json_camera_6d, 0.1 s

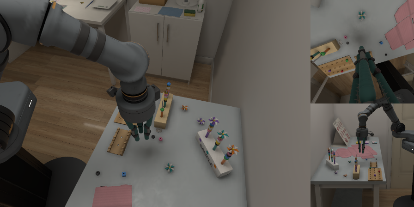R -46 104 594, 2 65 76, 16 75 -64, 22. Base. Camera 647, 1 -64 -77
{"arm": {"position": [-0.046, 0.104, 0.594], "rotation": [0.987, -0.136, 0.090, 0.162, 0.750, -0.642], "gripper": 0.022}, "base": [0.000, 0.000, 0.000]}

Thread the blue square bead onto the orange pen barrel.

{"arm": {"position": [-0.066, 0.150, 0.595], "rotation": [0.900, -0.331, 0.283, 0.435, 0.691, -0.577], "gripper": 0.022}, "base": [0.000, 0.000, 0.000]}
